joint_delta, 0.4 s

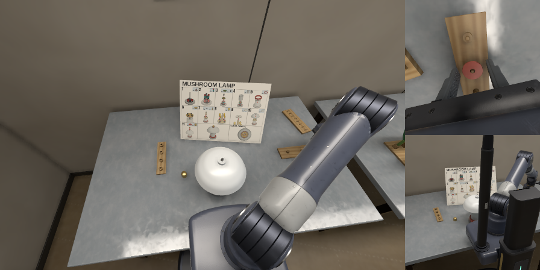R joints 53 66 56 0 58 -153, 415 -468 29, -1 1 -100, -98 -17 0, 50. Torso joints 512. Base. Head -7 53. Camera 15 143 750, 60 -7 -80, -12 -99 0

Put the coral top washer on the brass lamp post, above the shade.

R500493512500488500460 B500500500
